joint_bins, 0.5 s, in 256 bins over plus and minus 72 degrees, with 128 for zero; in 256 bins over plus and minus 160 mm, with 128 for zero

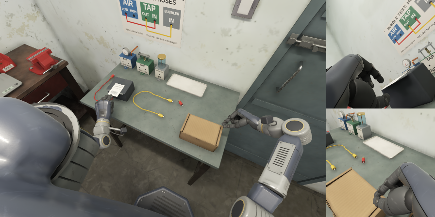R joints -3 24 14 80 44 -90 -19, 501 -78 132, -30 56 -78, 88 47 0, 0, tips 15 41 124, 17 52 126, 7 44 68, -10 41 60, -21 40 55. L joints -76 -52 37 73 -90 -68 156, 420 499 79, 78 42 -47, -41 -23 -88, 12, tips 15 -29 124, 16 -68 126, 7 -44 74, -10 -40 65, -22 -39 59. Torso joints 696. Base. Head 26 55. Camera 97 33 706, 52 25 -82, 44 -90 0

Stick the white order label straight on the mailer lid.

128 128 128 128 128 128 128 0 128 128 128 128 129 128 128 128 128 128 128 128 128 128 128 116 129 139 118 131 134 131 32 128 128 128 128 128 128 128 128 128 128 128 128 128 128 128 128 128 128 128 128 128
